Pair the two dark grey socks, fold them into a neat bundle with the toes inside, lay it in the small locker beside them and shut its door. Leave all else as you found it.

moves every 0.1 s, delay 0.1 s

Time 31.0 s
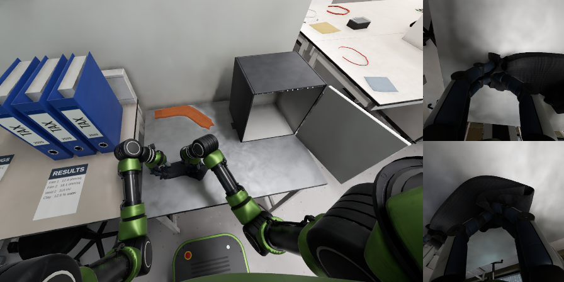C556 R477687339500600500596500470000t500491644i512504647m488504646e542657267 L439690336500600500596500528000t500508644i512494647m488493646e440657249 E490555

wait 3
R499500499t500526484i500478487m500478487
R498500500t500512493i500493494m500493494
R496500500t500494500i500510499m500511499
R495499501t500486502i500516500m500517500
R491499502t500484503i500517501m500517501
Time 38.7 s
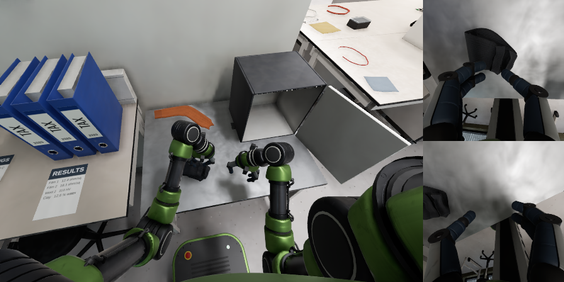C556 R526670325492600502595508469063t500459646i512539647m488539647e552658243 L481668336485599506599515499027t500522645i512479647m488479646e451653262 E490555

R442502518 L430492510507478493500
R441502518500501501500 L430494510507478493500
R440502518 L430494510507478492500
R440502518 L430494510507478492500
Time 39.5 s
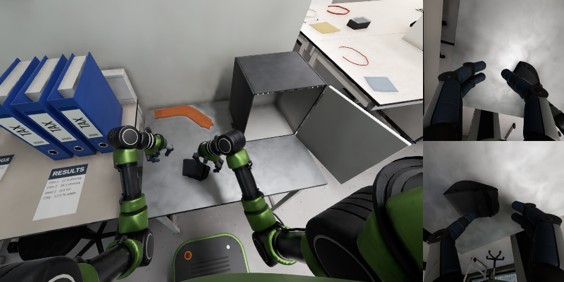C556 R491672336492600502594508468063t500459646i512539647m488539647e547658261 L440665343497599516590496544027t500522645i512479647m488479646e439656255 E490555

L489498501
R498499500
hold
hold
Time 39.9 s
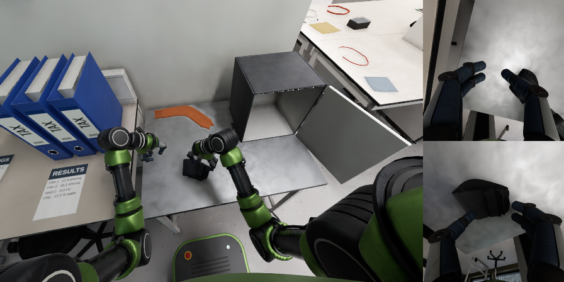C556 R489672337492600502594509468063t500459646i512539647m488539647e546658262 L437664344497599517588494547027t500522645i512479647m488479646e438656255 E490555

R500513500
R501526500
R501535499
R501535499
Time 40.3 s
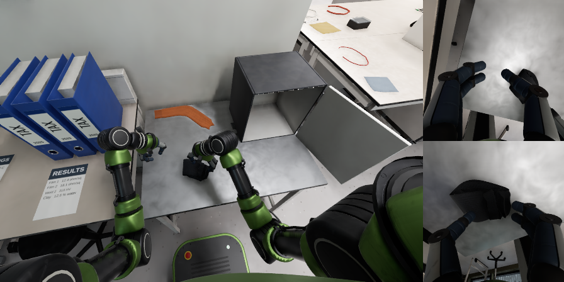C556 R489678337492600502594509468063t500459646i512539647m488539647e548658260 L437664344497599517588495547027t500522645i512479647m488479646e439656255 E490555

R501531498
R501527499
R500524499
R500521499
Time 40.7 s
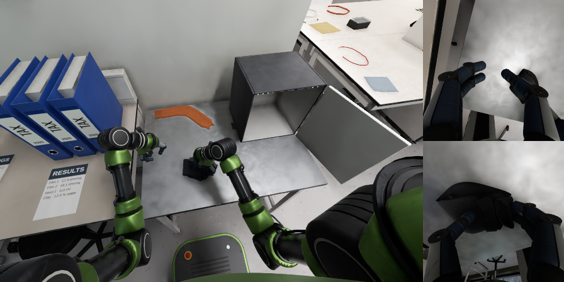C556 R489687337492600502594509468063t500459646i512539647m488539647e549658257 L437664344497599517588495547027t500522645i512479647m488479646e439656255 E490555

R500515499
hold
hold
hold
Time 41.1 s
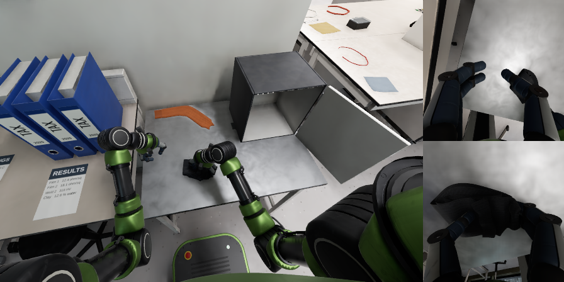C556 R488690337490599503594510468064t500459645i512539647m488539647e550658257 L437664344497599517588495547027t500522645i512479647m488479646e438656255 E490555

R501505499
hold
Rt500505501i500496500m500496500
R500505499t500505500i500495500m500495500
R499505500i500495500m500495500
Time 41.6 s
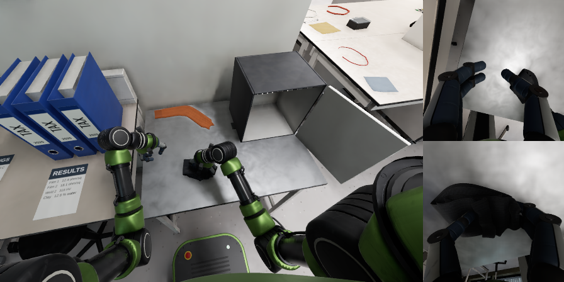C556 R488690337490599503594511468060t500460645i512537647m488537647e550658256 L437664344497599517588495547027t500522645i512479647m488479646e438656255 E490555

R498505500t500505500i500495500m500495500
R497505500t500505501i500495500m500495500
R497505500i500495500m500495500
R497505500t500505501i500495500m500495500
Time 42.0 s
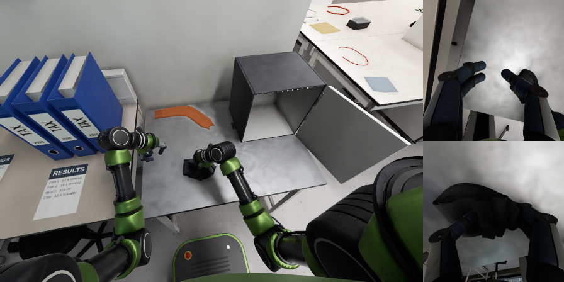C556 R487690338490599503594511468051t500464645i512532647m488532647e549658257 L437664344497599517588495547027t500522645i512479647m488479646e438656255 E490555

R497505500t500505501i500495500m500494500
R497505500i500494500m500494500
R497506500t500505501i500494500m500494500
R497506500t500505500i500494500m500494500
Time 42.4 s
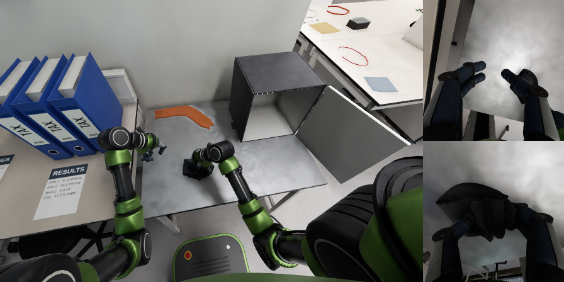C556 R486689338490599503594511468040t500469645i512526647m488525647e549658258 L437664344497599517588495547027t500522645i512479647m488479646e438656255 E490555

R497506500t500505500i500494500m500494500
R498506500t500504501i500494500m500494500
R498506500t500504501i500494500m500494500
R498506500t500503501i500494500m500494500
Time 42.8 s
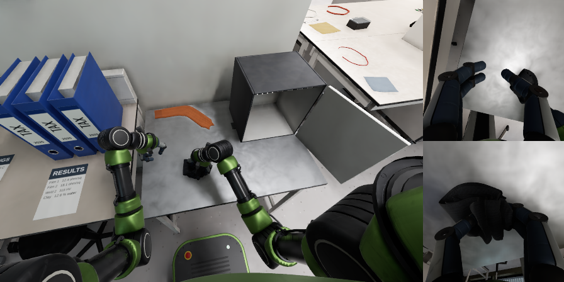C556 R485689339490599503594511468028t500474645i512519647m488519647e548658259 L437664344497599517588495547027t500522645i512479647m488479646e438656255 E490555

R497507500t500499501i500494500m500494500
R497507500i500494499m500494499
R497507500i500494499m500493499
R497506500t500497501i500494500m500494500
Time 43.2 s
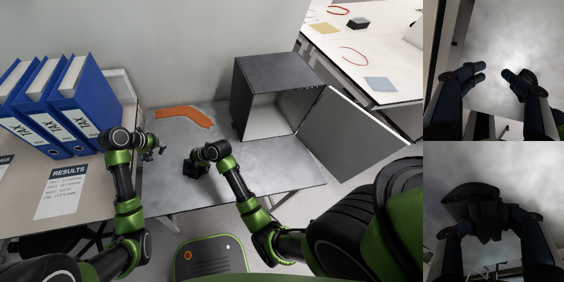C556 R484689339490599503594511468020t500476645i512513647m488513647e548658260 L437664344497599517588495547027t500522645i512479647m488479646e438656255 E490555

R496506500i500495500m500494500
R496506500i500495500m500494500
R496506500i500494499m500493499
R496506500i500494499m500493499
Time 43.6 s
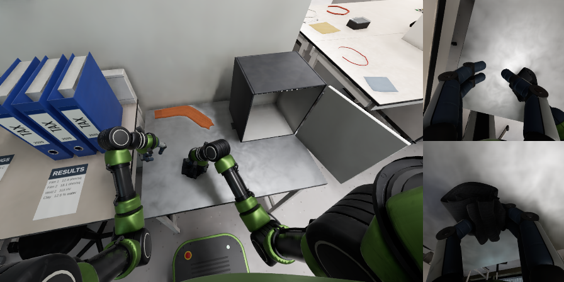C556 R482689340490599503594510468016t500475644i512509647m488508648e547658261 L437664344497599517588495547027t500522645i512479647m488479646e438656255 E490555

R496506500i500494499m500493499
R497506500i500494500m500493499
Ri500494500
R499506499t500504500i500495498m500493497
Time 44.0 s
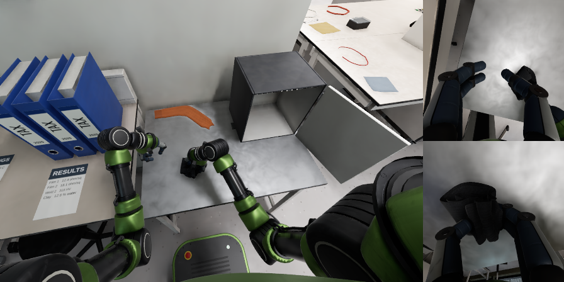C556 R481689340490599503594510468014t500473645i512505648m488504648e546658261 L437664344497599517588495547027t500522645i512479647m488479646e438656255 E490555

Rt500518495i500486492m500484492
Rt500530487i500477486m500476485
Rt500533484i500476484m500474483
R501506498t500531485i500477485
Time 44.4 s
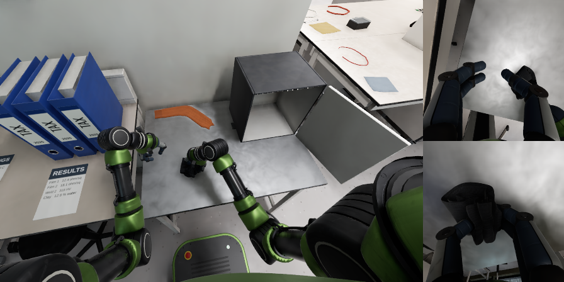C556 R481690340490599503594510468007t500477643i512501645m488500646e547658261 L437664344497599517588495547027t500522645i512479647m488479646e439656255 E490555

Rt500530486i500477486m500476485
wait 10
R502503498
R503493498
R506481499500501499500
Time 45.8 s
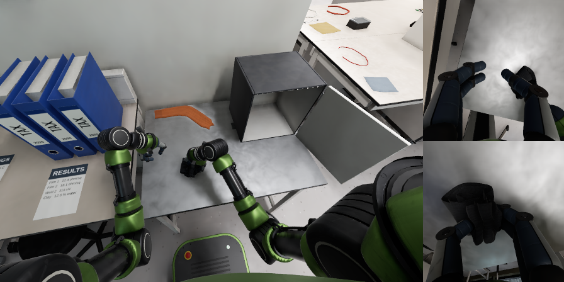C556 R481689340490599503594510468006t500477643i512501645m488500646e546658261 L437664344497599517588495547027t500522645i512479647m488479646e439656255 E490555

R515471501501503500500
R525464504503504501500
R540461507505506503500
R551462509506507505500
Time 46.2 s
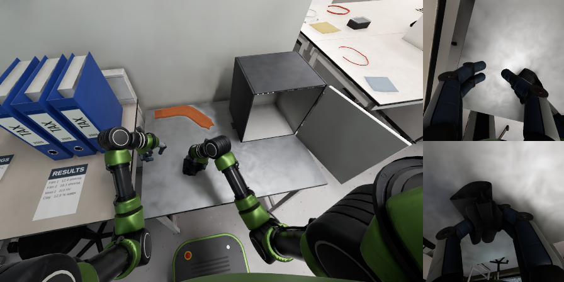C556 R486681340490599505593511466006t500477643i512501645m488500646e548658260 L437664344497599517588495547027t500522645i512479647m488479646e439656254 E490555

R560464511507509506500
R564468513507509506500
R567475513508510506500
R569482514508510506500
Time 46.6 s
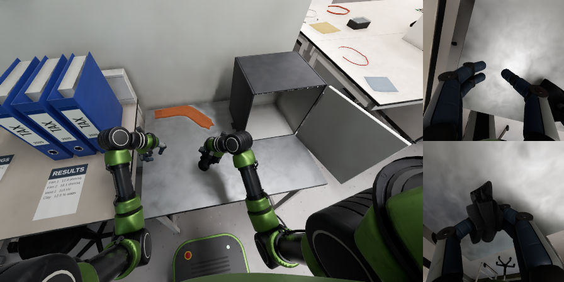C556 R504670345484598513589520459006t500477643i512501645m488500646e551658256 L437664344497599517588495547027t500522645i512479647m488479646e438656255 E490555

R571490514509511506500
R573495514509511506500
R573498514509511507500
R573499514509511507500
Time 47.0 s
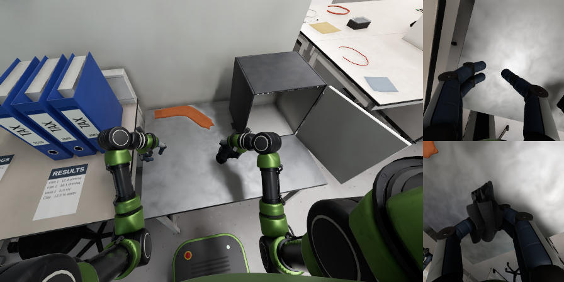C556 R526667350479595524582530452006t500477643i512501645m488500646e552658251 L437664344497599517588495547027t500522645i512479647m488479646e438656255 E490555

R573499515509511507500
R574500514509512506500
R574500514509512506500
R574499514509512507500
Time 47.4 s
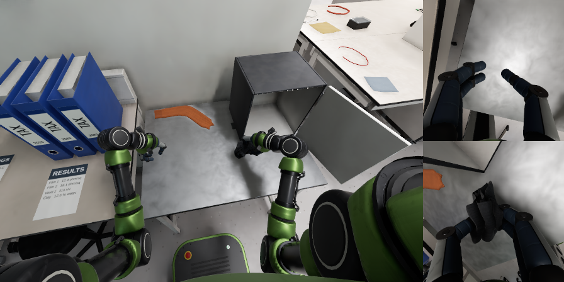C556 R548667355475590535573541446006t500477643i512500645m488500646e551658251 L437664344497599517588495547027t500522645i512479647m488479646e438656255 E490555

R573499515509511507500
R573499515509511507500
R573500515509511507500
R570499513508511506500
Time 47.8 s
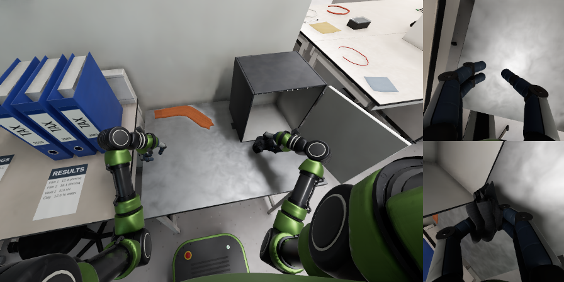C556 R571666360473584546563552442006t500477643i512500645m488500646e555658256 L437664344497599517588495547027t500522645i512479647m488479646e438656255 E490555

R552499509506508504500
hold
R512499501
hold
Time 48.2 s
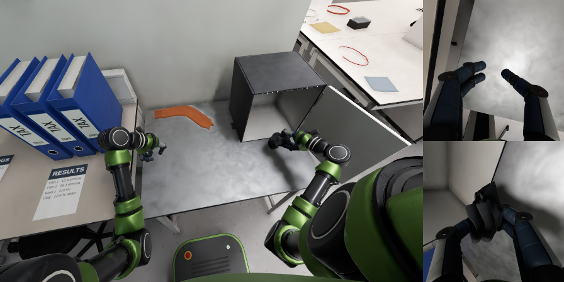C556 R586666363473580553556558441006t500477643i512500645m488500646e558658260 L437664344497599517588495547027t500522645i512479647m488479646e438656255 E490555

L499500499501500500500
hold
hold
hold
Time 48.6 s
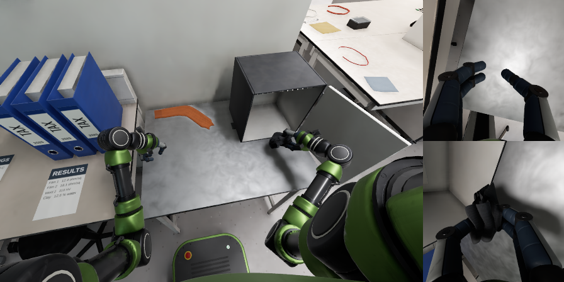C556 R587666364474580554556558441006t500477643i512500645m488500646e559658260 L437664344497598517588494547027t500522645i512479647m488479646e438656254 E490555

hold
R499499499
R498499499
hold
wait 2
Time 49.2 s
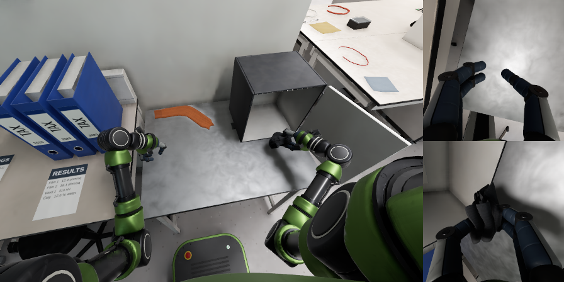C556 R586666364474580554556558441006t500477643i512500645m488500646e558658260 L437664344497598517588494547027t500522645i512479647m488479646e438656254 E490555

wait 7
R496501520502502502500
R491503541503504503500
R487505559504505504500 L500499499
R485506567504505504500
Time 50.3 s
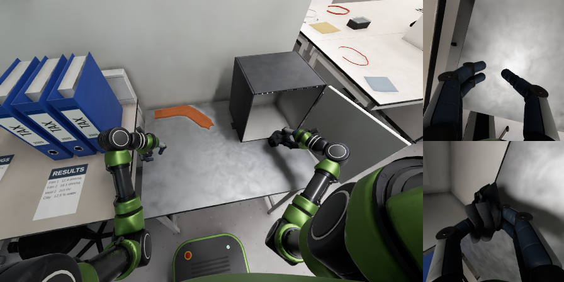C556 R585667371473579556553560441006t500477643i512500645m488500646e560657264 L437664344497598517588494547027t500522645i512479647m488479646e438656254 E490555

R485506569505505504500
R485506570505505503500
R484506569505506503500
R484506569505506503500
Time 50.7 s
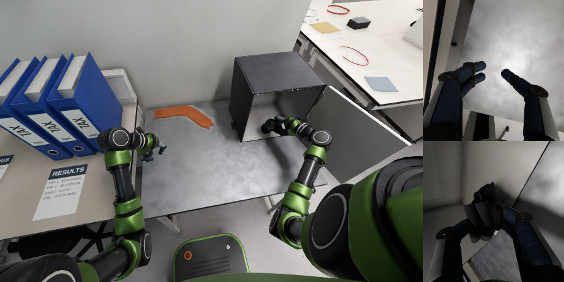C556 R581669392473575560548564441006t500477643i512500645m488500646e564655275 L437664344497598517588494547027t500522645i512479647m488479646e438656254 E490555

R485507565504506503500
R486510560504505503500
R489515550
R491520540
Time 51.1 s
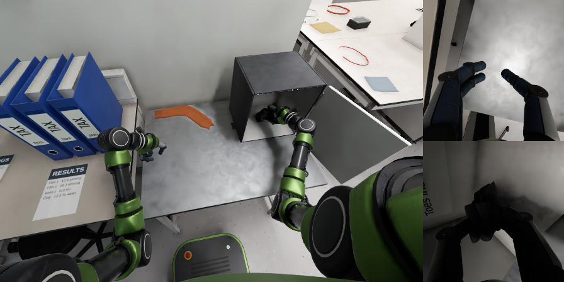C556 R576672412474572564543568441006t500477643i512500645m488500646e566650287 L437664344497598517588494547027t500522645i512479647m488479646e438656254 E490555

R493524530502502501500
R495526521
R497524512
R499522503
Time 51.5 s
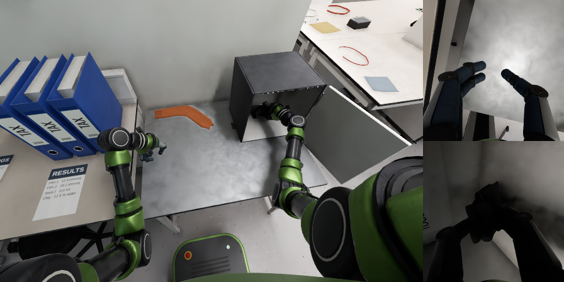C556 R574680422475571566541569441006t500477643i512500645m488500646e567647294 L437664344497598517588494547027t500522645i512479647m488479646e438656254 E490555

R500518495
R501516490
R501511491
R501505494
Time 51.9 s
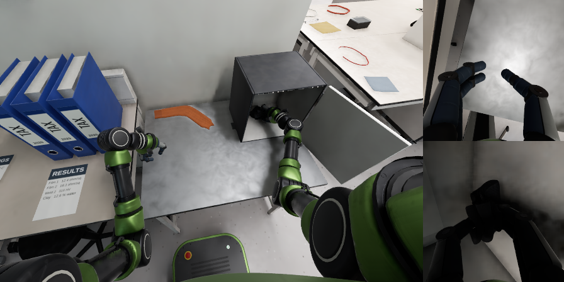C556 R574686421475571566541570441006t500477643i512500645m488500646e567647293 L437664344497598517588494547027t500522645i512479647m488479646e438656254 E490555

hold
hold
hold
hold
hold
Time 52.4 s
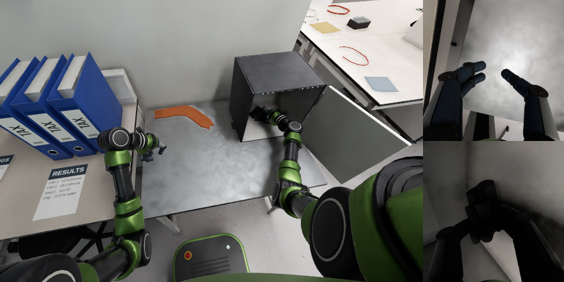C556 R575687421475571566541570441006t500477643i512500645m488500646e567648293 L437664344497598517588494547027t500522645i512479647m488479646e438656254 E490555

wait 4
R499498500t500526489i500483490m500481488
R499497500t500511497i500503498m500502497
R498497501t500493502i500525502m500523501
R498496501t500486502i500531501m500529501
R498496502t500482502i500533500m500533500
R498497501t500489501i500519500m500526500
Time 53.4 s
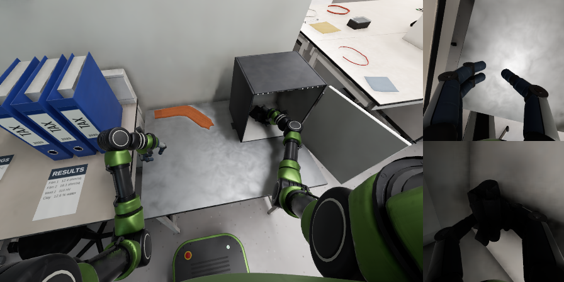C556 R574685422475570566541570441041t500466645i512527646m488522646e567647293 L437664344497598517588494547027t500522645i512479647m488479646e438656254 E490555

R498499501t500496500i500513500m500523499
R498501501t500500501i500510501m500520500
R498501501t500501500i500509501m500519500
R498501500m500518501
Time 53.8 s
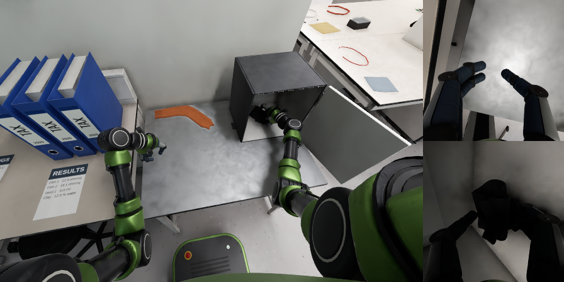C556 R574684423475571566541570441054t500463646i512535646m488533644e567647294 L437664344497598517588494547027t500522645i512479647m488479646e439656254 E490555

R498501500m500518501
R498501500
R499501498m500516502
R501501494
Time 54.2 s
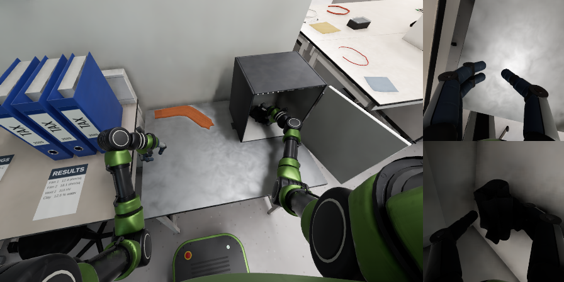C556 R573683423475571566541570441058t500463645i512539646m488537645e567647295 L437664344497598517588494547027t500522645i512479647m488479646e439656254 E490555

R504500486i500501501
R507499478i500497500
R510497470i500495500m500513501
R512495464m500511501
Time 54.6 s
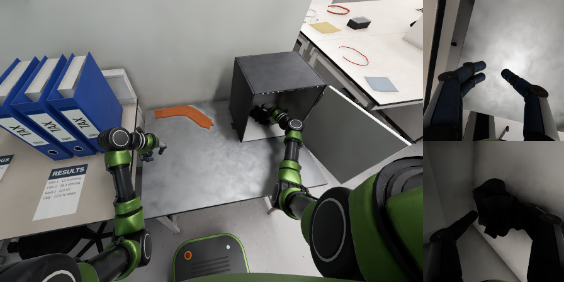C556 R575682418475571566541570441059t500463645i512538647m488540647e566649290 L437664344497598517588494547027t500522645i512479647m488479646e438656254 E490555

R512490457m500509501
R512486450m500506501
R512480443m500502500
R512475439m500492499
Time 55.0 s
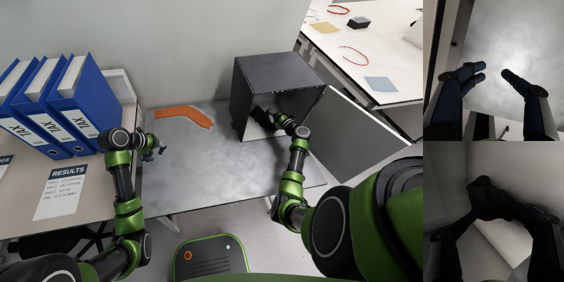C556 R579679404475571566541570441061t500463645i512536647m488547648e564654278 L437664344497598517588494547027t500522645i512479647m488479646e438656254 E490555

R511472436m500489499
R511471435m500490499
R511471434
R511472438
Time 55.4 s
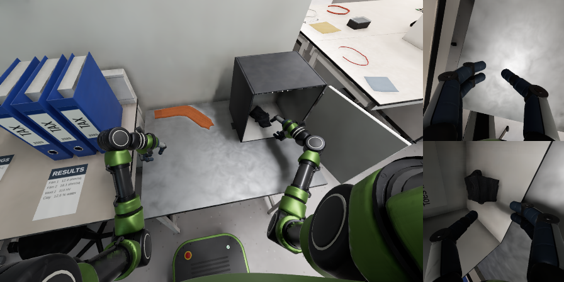C556 R583670385475570566541570441056t500463645i512536647m488537647e559657264 L437664344497598517588494547027t500522645i512479647m488479646e438656254 E490555

R508479454
R504488473
R501495488499499500500
hold
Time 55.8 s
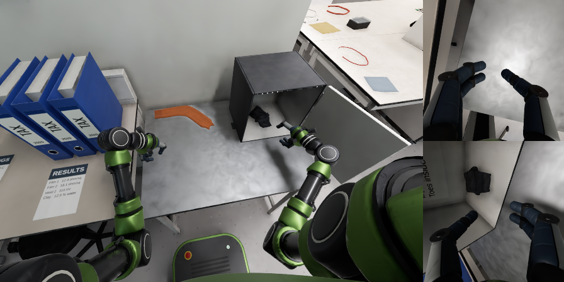C556 R584665374475571566541570441056t500463645i512536647m488536647e556658258 L437664344497598517588494547027t500522645i512479647m488479646e438656254 E490555

hold
hold
R499506514500503501500
R498514530500505503500
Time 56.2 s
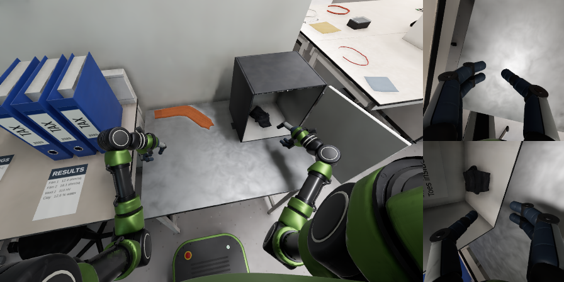C556 R585666374475571566541569441056t500463645i512536647m488536647e557658259 L437664344497598517588494547027t500522645i512479647m488479646e438656254 E490555

R497521543499508504500
R497524548499509504500
R497525549499509504500
R496525548499509504500
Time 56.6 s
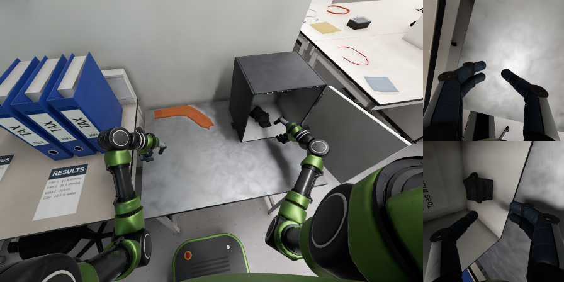C556 R584673388477571567533570437056t500463645i512536647m488536647e560657265 L437664344497598517588494547027t500522645i512479647m488479646e438656254 E490555

R495524546499508504500
R495522542499507503500
R493520537499505502500
R492517531499504501500
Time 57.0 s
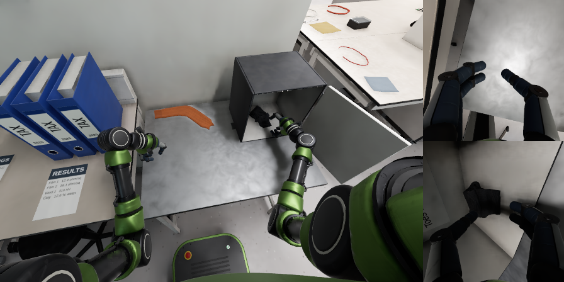C556 R582680402479571567525571434056t500463645i512536647m488536647e562655274 L437664344497598517588494547027t500522645i512479647m488479646e438656254 E490555

R491513526
R490508523
R490504521
R490502520501500500500
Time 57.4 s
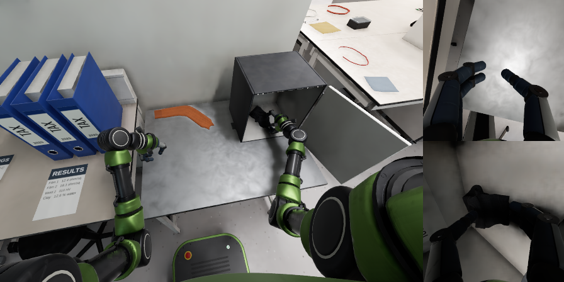C556 R580684410481571567523570433055t500463645i512535647m488535646e563653280 L437664344497598517588494547027t500522645i512479647m488479646e438656254 E490555

R490501520
R490501520
R490501520m500502501
R491501519
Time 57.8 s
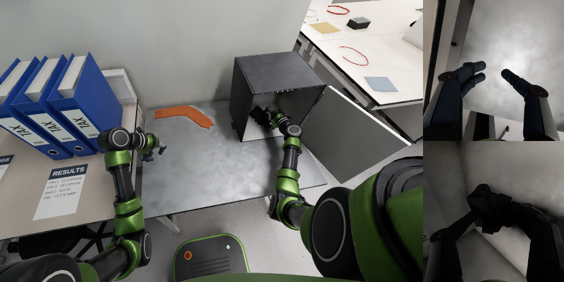C556 R577684417481571568523570433054t500463645i512534646m488534646e564651286 L437664344497598517588494547027t500522645i512479647m488479646e438656254 E490555

R493501514m500503501
Ri500502500
Rm500504500
Ri500503500
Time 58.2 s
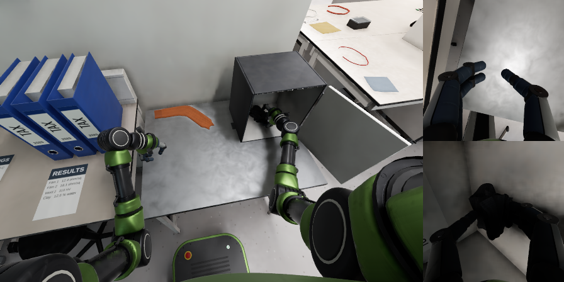C556 R575684421480571568523570433054t500463645i512534646m488534646e564650289 L437664344497598517588494547027t500522645i512479647m488479646e438656254 E490555

Rm500505500
Rm500505501
Ri500503501m500505501
Rm500505501
hold
Rm500505501
Rm500506501
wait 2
R504501489
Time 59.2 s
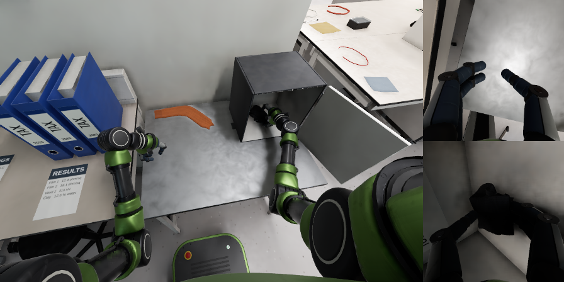C556 R575684421481571568523571433055t500463645i512535647m488535647e564650289 L437664344497598517588494547027t500522645i512479647m488479646e438656254 E490555

R508500479
R513497469
R516494463
R518487456m500506501
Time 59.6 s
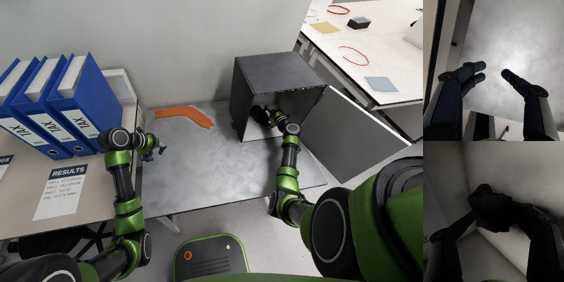C556 R578683415481571568523571433056t500463645i512536647m488536647e563652282 L437664344497598517588494547027t500522645i512479647m488479646e438656254 E490555

R519480450500499500500i500499499
R515474443500497499500m500498499
R510471438501495497500m500496499
R503471433501492496500m500496499
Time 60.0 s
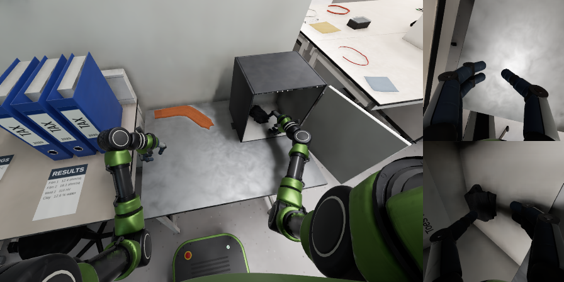C556 R583677400480571568525571434057t500463645i512536646m488539647e561656270 L437664344497598517588494547027t500522645i512479647m488479646e438656254 E490555

R499471431502491495500
R495471430502489494500
R494473433502489494500m500499500
R495480450
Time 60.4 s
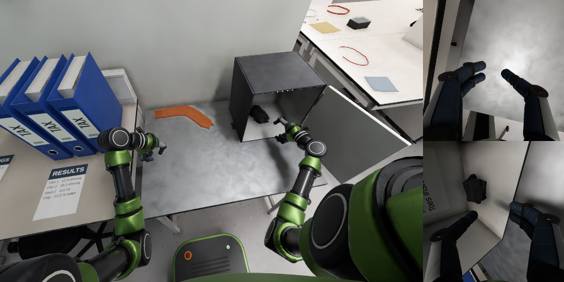C556 R583669379477570567534570438056t500463645i512536646m488536647e555658257 L437664344497598517588494547027t500522645i512479647m488479646e438656254 E490555

R497488470500495497500
hold
R499498496
hold
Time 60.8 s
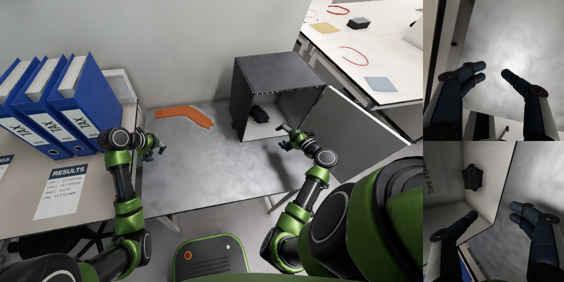C556 R582665369476571566540569440055t500463645i512536646m488536647e553658254 L437664344497598517588494547027t500522645i512479647m488479646e438656254 E490555

hold
R512491482501499501500
R524482464
R535476449502499501500
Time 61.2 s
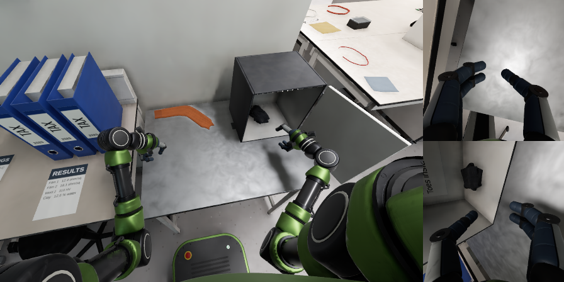C556 R584664367475571566540570441055t500463645i512536646m488536647e553658253 L437664344497598517588494547027t500522645i512479647m488479646e438656254 E490555

R538473444
R539473442502499501500
R540472442
R540472441501499501500
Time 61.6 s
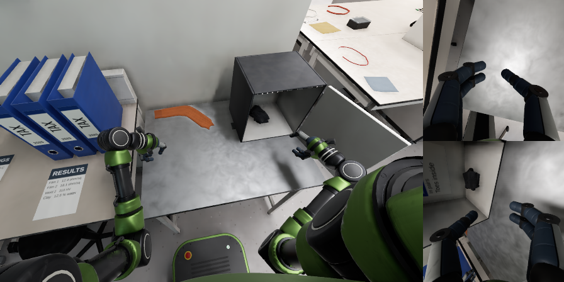C556 R595656351474569568540571442055t500463645i512536646m488536647e553658253 L437664344497598517588494547027t500522645i512479647m488479646e438656254 E490555

R540472441501499501500
R540472441501499501500
R540472441501499501500
R540472441501499501500
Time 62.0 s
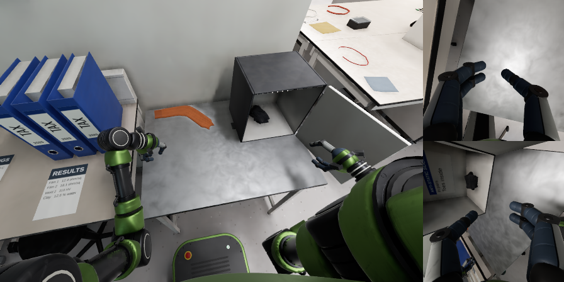C556 R608647333473567569539573444055t500463645i512536646m488536647e559658255 L437664344497598517588494547027t500522645i512479647m488479646e438656254 E490555

R540472441501499501500
R540472441
R540472441501499501500
R540472441501499501500
